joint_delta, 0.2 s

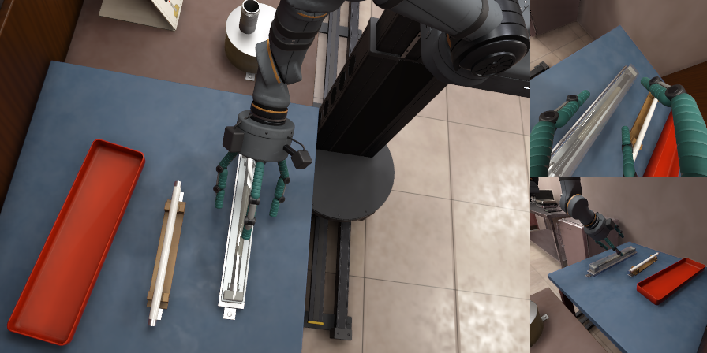R joints 36 45 55 121 83 51 -99, 442 -402 942, 70 -2 -71, 71 -1 70, 109. Torso joints 870. Camera 661 -477 1754, -35 12 -93, -9 98 16

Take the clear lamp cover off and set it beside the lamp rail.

R491514555468518504466464
